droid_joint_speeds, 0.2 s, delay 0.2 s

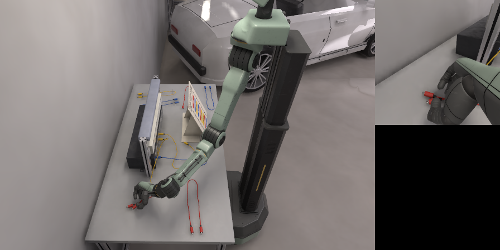R joints -57 25 62 -46 -77 139, 568 441 859, 50 37 -78, 48 -87 -10, 12, tips 22 34 129, 23 79 131, 8 52 89, -14 49 80. Torso joints 730. Base. Camera 241 1040 1977, 7 -73 -68, -100 -9 -1

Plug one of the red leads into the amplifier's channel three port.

[0.03, 0.33, -0.84, -0.27, 0.28, 0.34, 0.89, 0.000, 0.000, 0.000, 0.000, 0.000, 0.000, 0.000, 0.000, 0.000, 0.000, 0.000, 0.000, 0.000, 0.000, 0.000, 0.00]
